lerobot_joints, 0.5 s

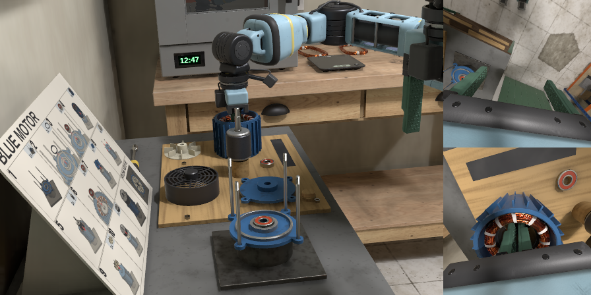R joints 136 74 -109 95 94 -87 31, 483 -491 50, 0 -1 -100, 20 98 -1, 6. L joints 142 36 -82 107 115 -105 76, 431 144 250, 0 0 -100, 0 100 0, 110. Torso joints 380. Base. Camera 837 624 479, -25 -90 -36, -95 29 -6
{"right_j1.pos": 135.6, "right_j2.pos": 74.2, "right_j3.pos": -109.2, "right_j4.pos": 94.8, "right_j5.pos": 93.9, "right_j6.pos": -86.8, "right_j7.pos": 31.1, "right_grip.pos": 6, "left_j1.pos": 142.4, "left_j2.pos": 35.7, "left_j3.pos": -81.8, "left_j4.pos": 106.6, "left_j5.pos": 115.2, "left_j6.pos": -104.6, "left_j7.pos": 75.6, "left_grip.pos": 100, "t1.pos": 379.7, "forward.pos": 0.0, "left.pos": 0.0, "turn_left.pos": 0.0}

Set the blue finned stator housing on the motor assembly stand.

{"right_j1.pos": 134.5, "right_j2.pos": 74.2, "right_j3.pos": -109.4, "right_j4.pos": 94.8, "right_j5.pos": 93.5, "right_j6.pos": -85.5, "right_j7.pos": 31.3, "right_grip.pos": 34, "left_j1.pos": 142.4, "left_j2.pos": 35.7, "left_j3.pos": -81.8, "left_j4.pos": 106.6, "left_j5.pos": 115.3, "left_j6.pos": -104.7, "left_j7.pos": 75.6, "left_grip.pos": 100, "t1.pos": 379.6, "forward.pos": 0.0, "left.pos": 0.0, "turn_left.pos": 0.0}
